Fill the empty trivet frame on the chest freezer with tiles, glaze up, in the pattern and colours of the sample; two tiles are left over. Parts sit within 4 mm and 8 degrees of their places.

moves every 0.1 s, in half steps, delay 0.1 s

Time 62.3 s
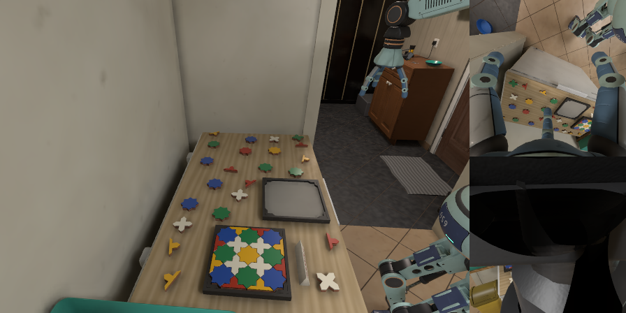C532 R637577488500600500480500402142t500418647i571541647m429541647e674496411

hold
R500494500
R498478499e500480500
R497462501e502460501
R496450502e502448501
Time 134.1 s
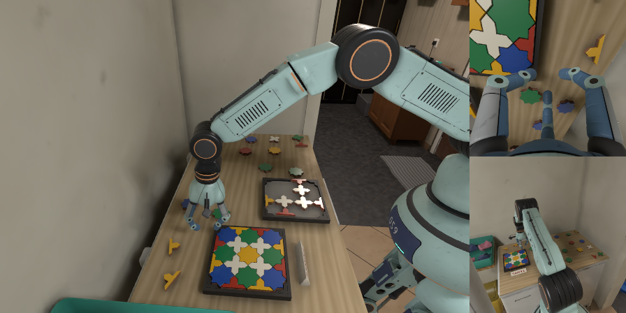C532 R476632376493600500412494547043t500471647i525515647m474515647e556527374

R412504456495546504500
R429512466497536505500
R451518477498524503500
R475516488499512502500
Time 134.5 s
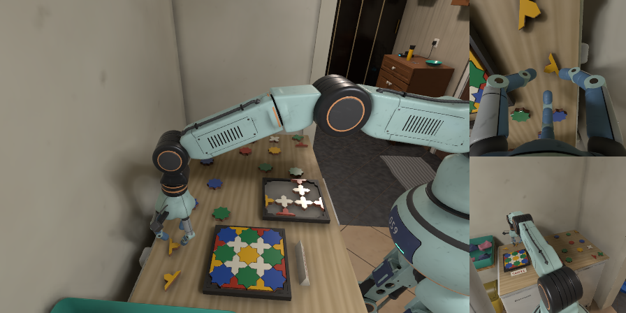C532 R458634367491600500432494573043t500471647i525515647m474515647e548550370

R492512498
R497504501
R499502502499500502500
hold
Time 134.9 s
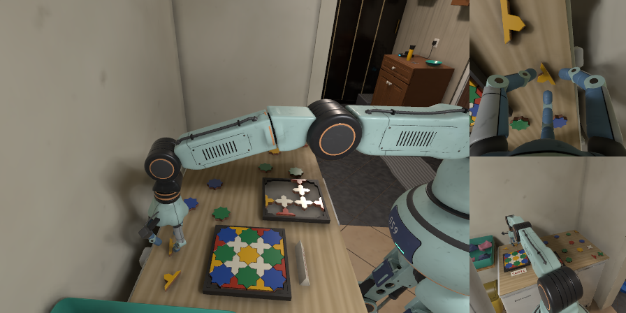C532 R455636366491600500436494577043t500471647i525515647m474515647e547559369

hold
hold
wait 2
R500510500t500505500i495497500m505498500
R500520500
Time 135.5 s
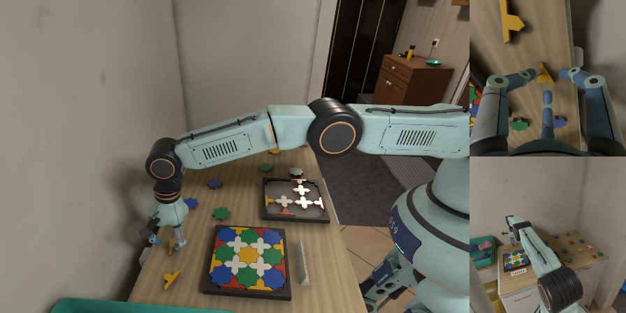C532 R455636366490600500436494577043t500471647i525515647m474515647e547559369

R500522500t500505500i495497500m505497500
R500518500t500505500i495497500m504497500
R500510500t500505500i495497500m504497500
Rt500505500i495497500m505497500
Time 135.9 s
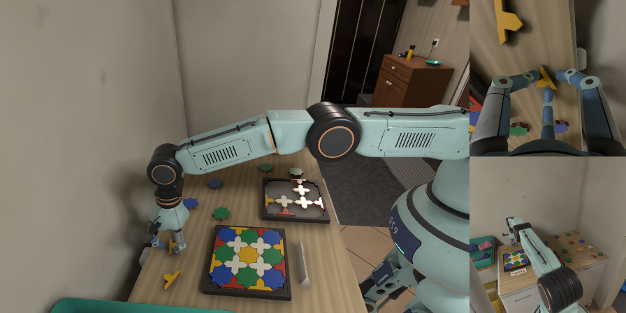C532 R455640366490600500436494577030t500477647i520511647m480512647e547561369

R500500500t500505500i495497500m505497500
Rt500505500i495497500m505497500
Rt500505500i495497500m505497500
Rt500499500i495497500m501500500
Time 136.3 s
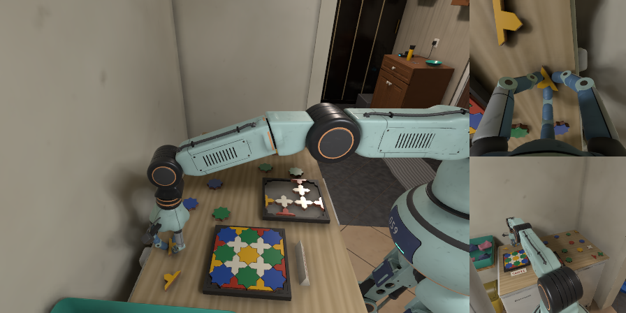C532 R455641366490599500436494577018t500483647i514508647m485509647e547562369

hold
Rt500505498i495497497m506496497
Rt500507498i494497496m508495496
hold
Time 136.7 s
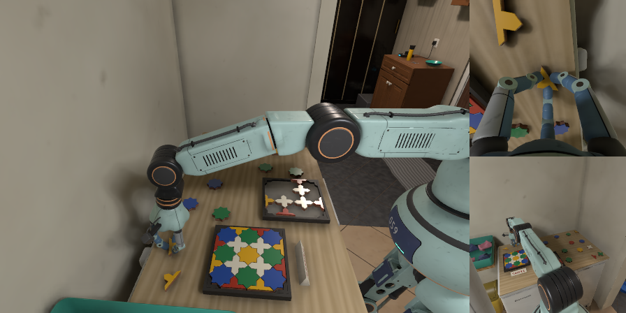C532 R455641366490599500436494577016t500483647i511506648m485509647e547561369

Rt500505498m507496497
hold
R500498500
R500484500500498500500
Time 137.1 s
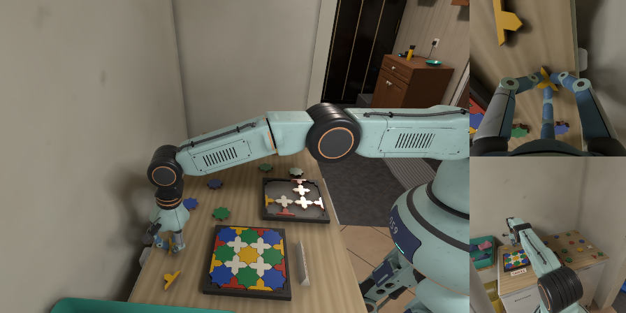C532 R455641366490600500436494577014t500484647i511506647m486509647e547561369

R502468501501494498500t500505498
R521462508501484498500
R544464512501474498500
R568466518499468497500m508495497
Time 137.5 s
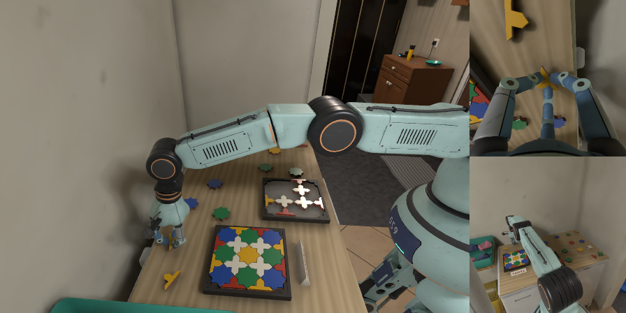C532 R457636366491600500432494573014t500484647i511506647m486509647e548554369

R590482524499462497500
R604494528501460498500
R610500529502460497500
R610500529500460496500
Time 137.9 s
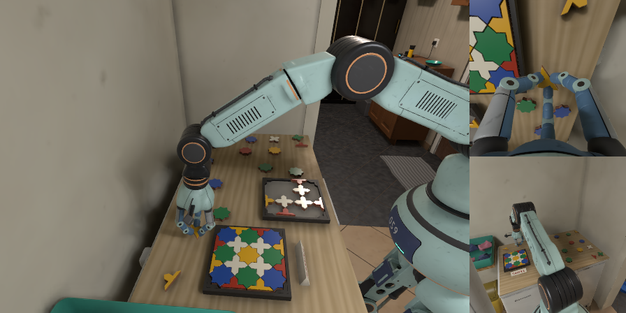C532 R475631371491600498415494552014t500484647i511506647m486509648e556527373

R612502530500460496500
R612502530499460497500
R609502528499460497500
R609500531499460497500
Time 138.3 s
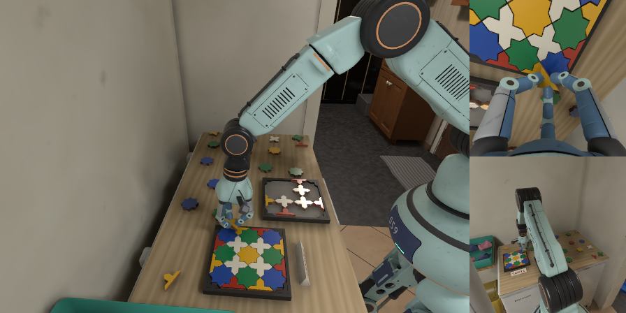C532 R499631377493600495403494524014t500484647i511506647m486509648e567510376

R609500528499460497500
R610500529499458497500
R608502530499458497500
R608502530499460497500
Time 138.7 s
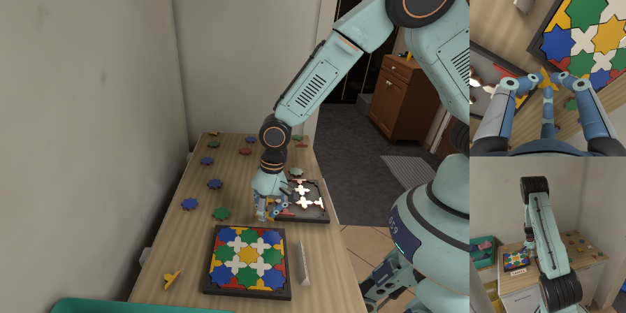C532 R523631383495600493400495493014t500484647i511506647m486509648e578499380

R608502530498460499500
R593502526500466500500
R572504519500474500500
R542506511499484497500t500506497i495498497m508495495
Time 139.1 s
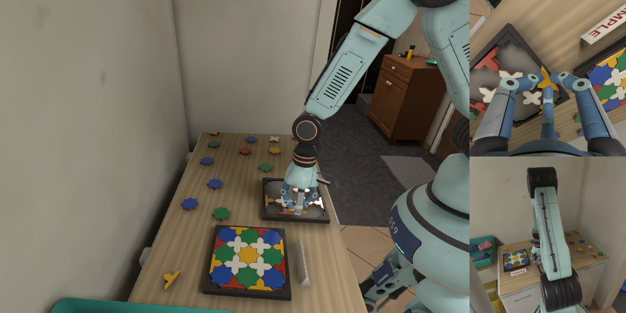C532 R545631389497600491406494466014t500484647i511506647m486509648e587493384

R518508506
R503508502
hold
hold
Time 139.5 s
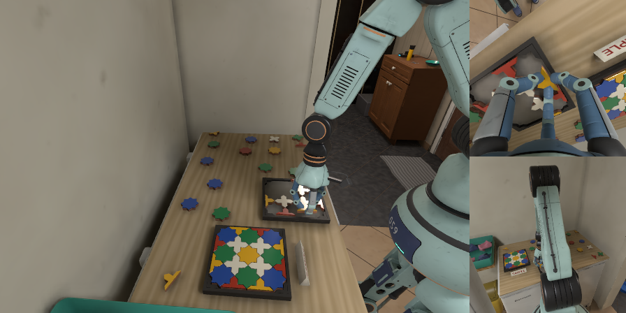C532 R551633390499600490409495459014t500484646i512506647m487509647e588492385

hold
hold
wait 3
R501502498502502501500
R499504497503504499500
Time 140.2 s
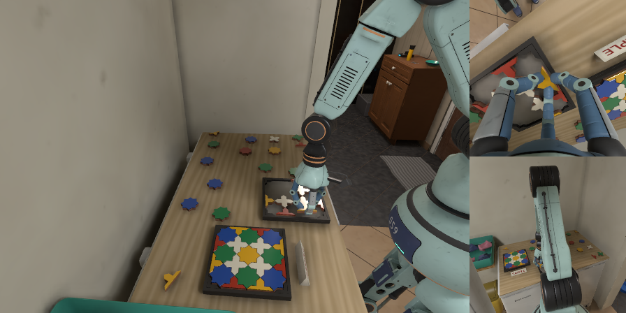C532 R551633390499600491409495459014t500484646i512506647m487509647e588492385

R499506497503504499500
R501510498
R501510498
R500510500
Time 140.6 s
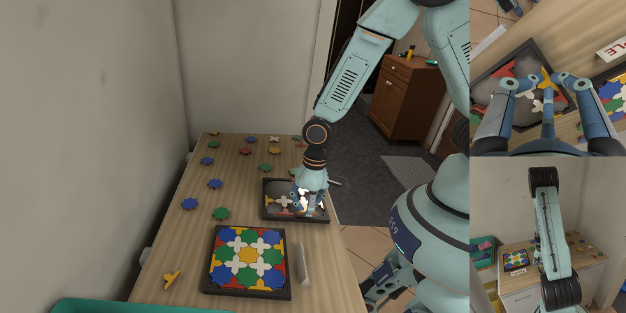C532 R551635390499600492408496461014t500484646i512506647m487509647e586493385

R500510500
R500510500
R500508500
hold
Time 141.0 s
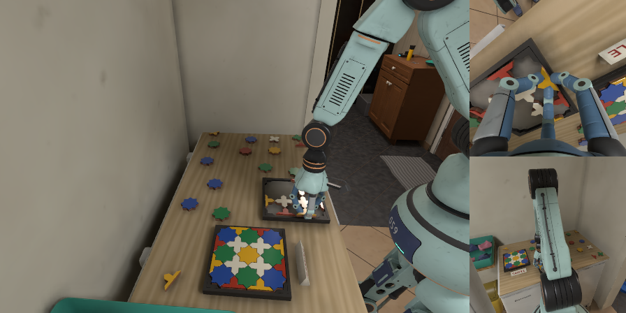C532 R551637390499600492408496461014t500484646i512506646m487509647e585494385

hold
R500500500
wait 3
Rt500503499i497499499m505497498
Rt500501500i499500500m501499500
Rt500498500i502501500m498501500
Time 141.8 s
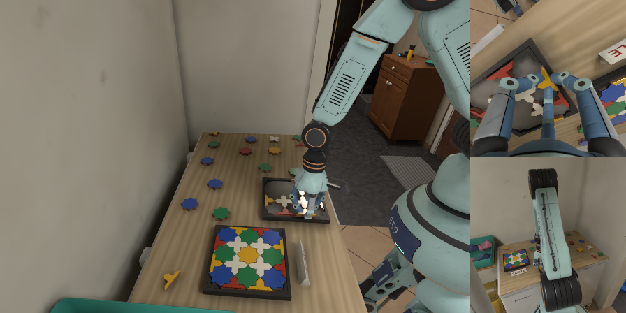C532 R551637390499600492408496461014t500484647i512506646m487509647e585494385

Rt500496500i503502500m497502500
Rt500496500i504502500m497502500
Rm498501500
Rt500499500i503502500
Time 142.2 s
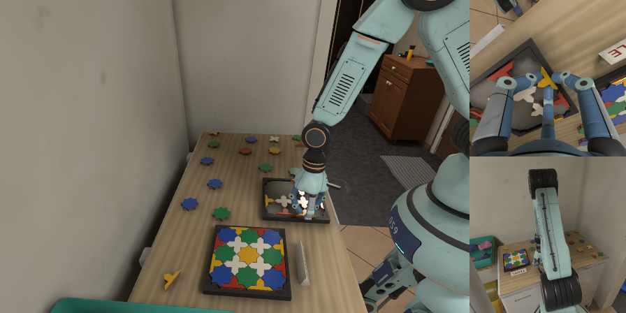C532 R551637390499600492408496461021t500480647i514508646m484511647e584494385

Rm499500499
Ri502501500m499499499
hold
hold
R500492500t500491500i508505500m492504500
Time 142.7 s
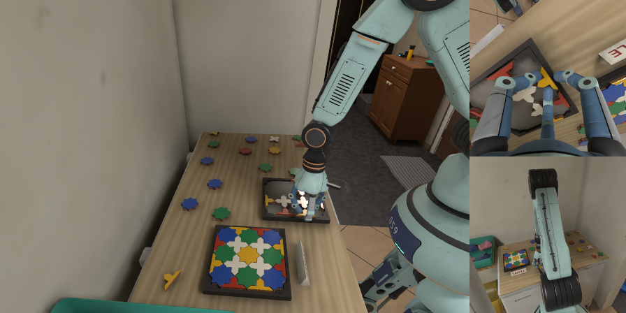C532 R551637390499600492408496461025t500480647i518510647m482510646e584494385

R497484498500502500500
R479482488500508500500
R456482477501514498500
R433488464501520498500
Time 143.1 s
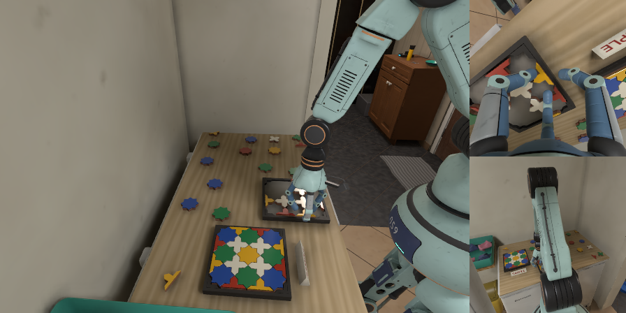C532 R548634388499600492406496465042t500471647i525514647m475514646e586493384

R416496454500526500500
R407500449500526500500
R407500449502526501500
R409500450502528501500
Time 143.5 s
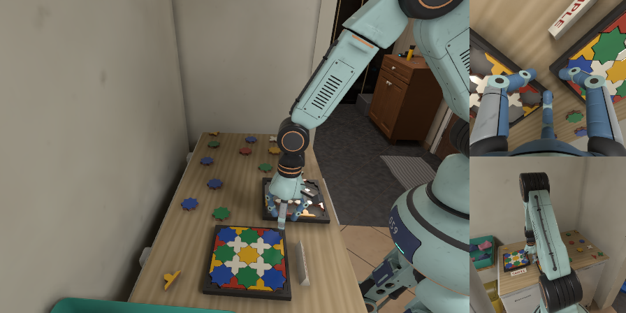C532 R530632378499600494402498483043t500471647i525515647m474514646e580497379

R407500449500528500500
R406502451499526502500
R407502449501526503500
R409500450501526503500
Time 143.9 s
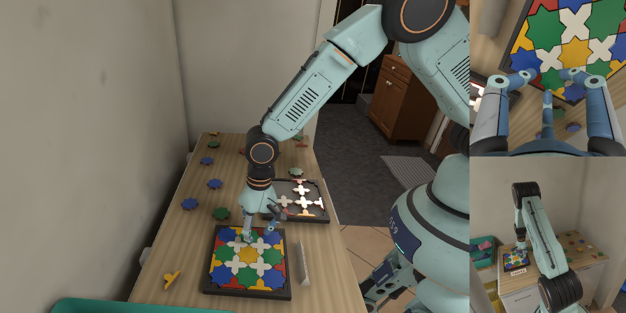C532 R509633367498600495400498503043t500471647i525515647m474514646e571505373

R411500451499526502500
R409500450499526502500
R407502449501526503500
R409502450501526503500
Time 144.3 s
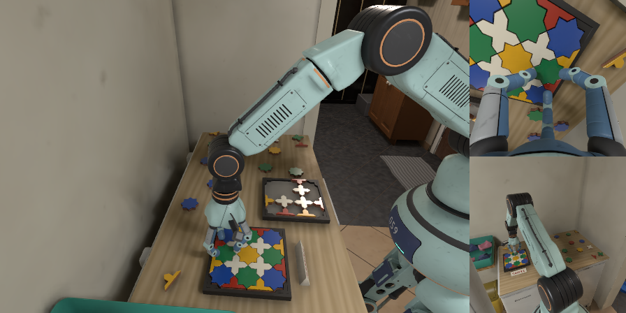C532 R489632357496600496403497523043t500471647i525515647m474514646e562517367

R409500450501526503500
R406502451501526503500
R408506452499526502500
R427512463499520502500
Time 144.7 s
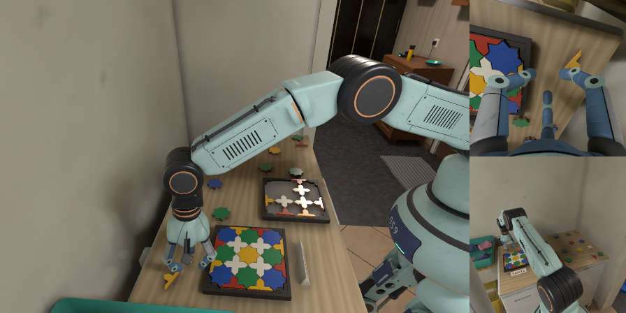C532 R469633346496600498409497542043t500471647i525515647m474514646e553536360

R450516474501512503500
R476516486500506504500
R491512495
R497502501
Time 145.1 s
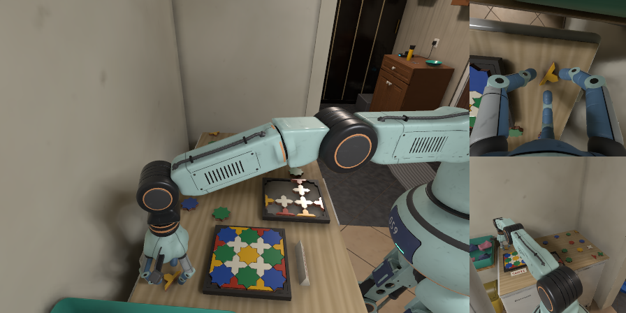C532 R460636341495600499413496549043t500471647i525515647m474514646e548559357

R499502502
R499500502500500500500
hold
hold
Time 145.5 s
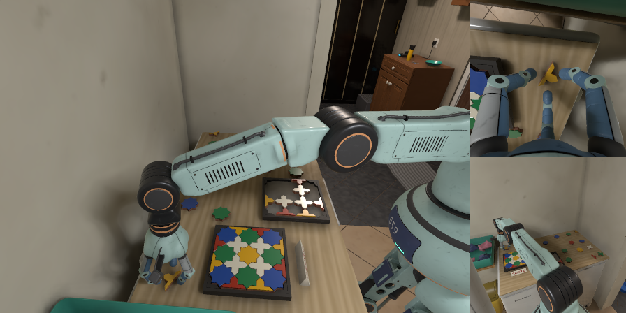C532 R460637341494600499413496549043t500471647i525515647m474514646e548559357

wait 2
R498510499t500506500i496497500m504498500
R498518499501498498500
R500520500t500506500i496498500m504498500
R500516500t500506500i496498500m504498500
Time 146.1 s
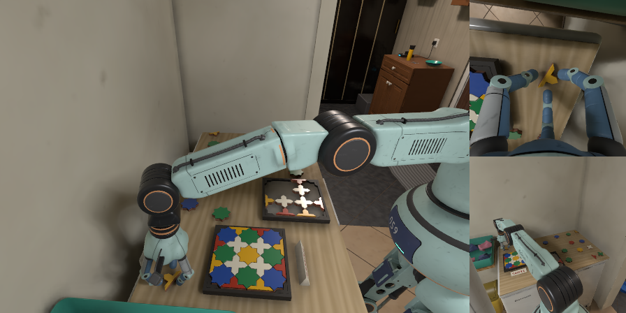C532 R460638341495600499413496549036t500475647i523513647m477513646e548562357

R500510500t500506500i496498500m504498500
Rt500506500i496498500m504498500
Rt500506500i496498500m504498500
Rt500506500i496497500m504498500
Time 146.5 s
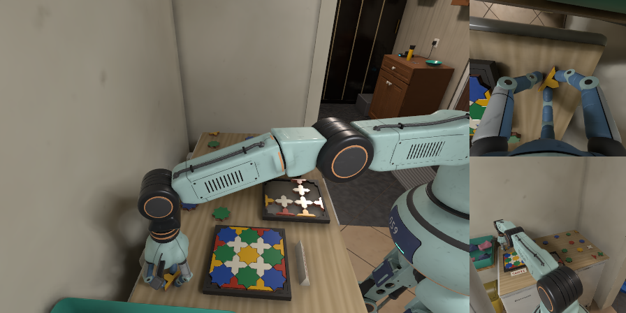C532 R460641341495600499413496549025t500482647i519511647m481511647e548565357

Rt500506500i496497500m504498500
Rt500506500i495497500m504497500
Rt500501500i499500500m505497500
Rt500504498i496498498m503498498
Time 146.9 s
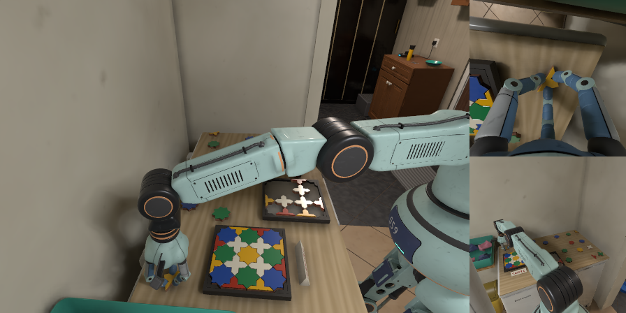C532 R460641341495600499413496549016t500488648i515509648m485509647e548564357

Rt500506496i493496496m506496496
hold
hold
hold
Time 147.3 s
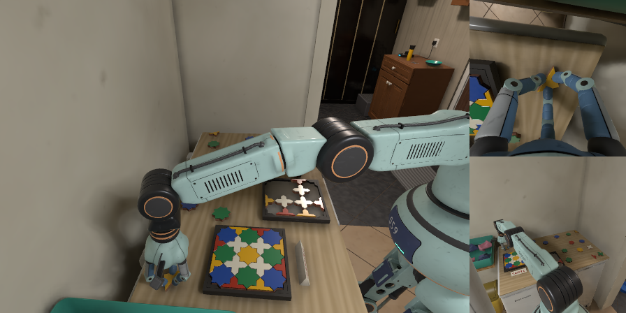C532 R460641341495600499413496549014t500489647i514509647m485509647e548564357

R500484500
R503466502
R518460513500496500500
R535464527500494500500
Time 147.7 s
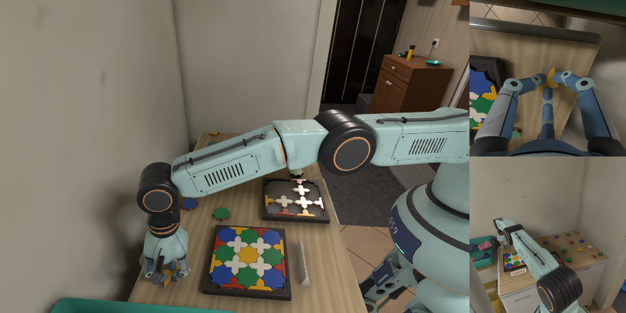C532 R461636342495600499413496548014t500489647i514509647m485509646e548560357

R553470540500492500500
R572482551500492500500
R586494559501492498500
R590498564501490498500
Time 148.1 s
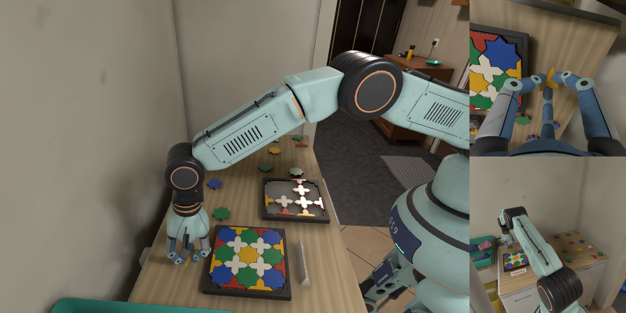C532 R473631351494600499410495543014t500489647i514509647m485509646e554534361

R589500563501490498500t500505498i495495497
R590500564501490498500
R589502563499490497500
R589502563499492497500
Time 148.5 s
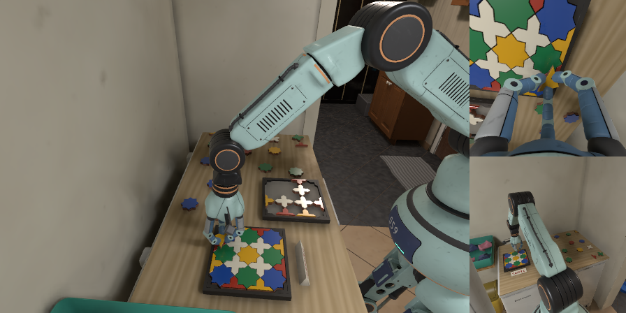C532 R493631365494600498407495536014t500488647i515508647m485509646e563516368

R586500563501492498500
R587500562501490498500
R589500563501490498500
R586500563501492498500
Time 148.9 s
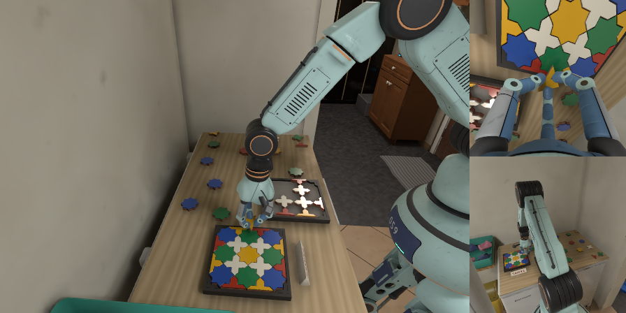C532 R512631378494600498404495529014t500488647i515508647m486509646e572505376

R586500563501492498500
R585500561501490498500
R587500562501490498500
R586500563501492498500
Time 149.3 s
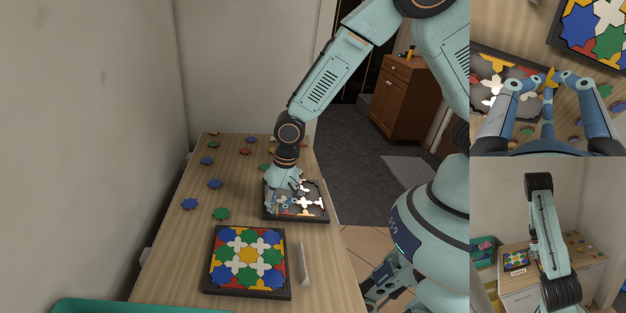C532 R531631392495600497403495522014t500488647i515508647m486509646e580497382

R586500563501492498500
R586500563501490498500
R587500562501490498500
R587502562501490498500
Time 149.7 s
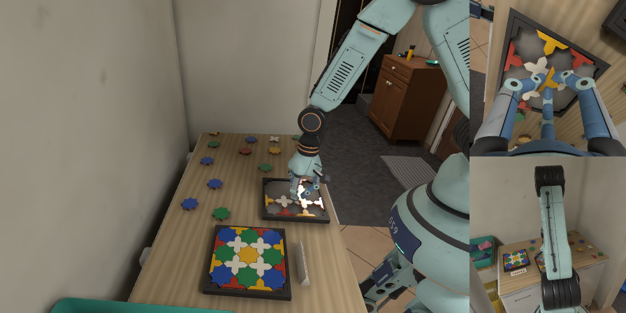C532 R550631405495600497401495516014t500488647i515508647m486509646e589492390

R578502557501492498500
R560504544501494498500
R539506529
R518508513
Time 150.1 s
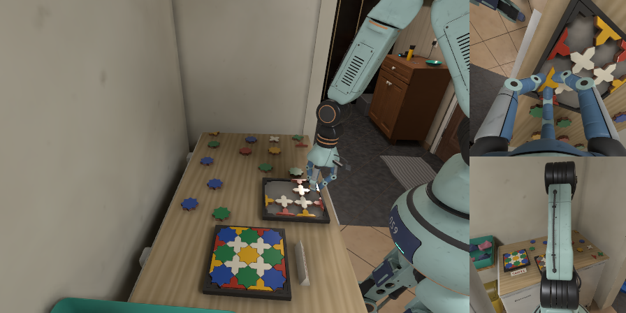C532 R566632416495600497401496510014t500488647i515508647m486509646e596490397

R503508502
hold
hold
hold
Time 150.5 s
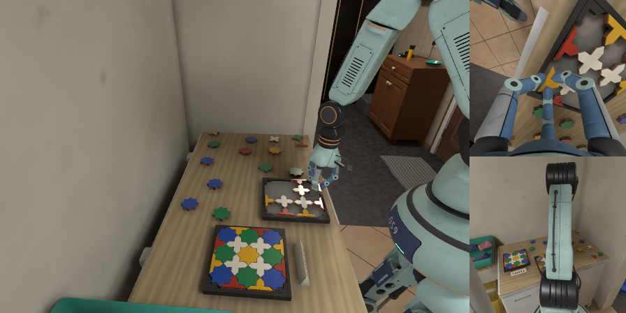C532 R567633417496600497401496510014t500488647i515508647m486509646e596490398

hold
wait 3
R500502500
R502504501498502496500
R502506501
